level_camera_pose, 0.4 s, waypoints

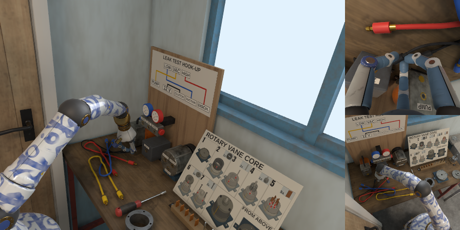R -143 692 1062, 18 96 22, -59 -7 80, 9, tips 0 -16 147, 9 8 145, -5 7 144. Base. Camera 1536, 4 41 91, 99 -10 0
R464673515518596522441493580009t500500500i500500500m500500500 B500500500

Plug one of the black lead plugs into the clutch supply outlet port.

R473672508513596524425494566000t500509496i496493497m504494497
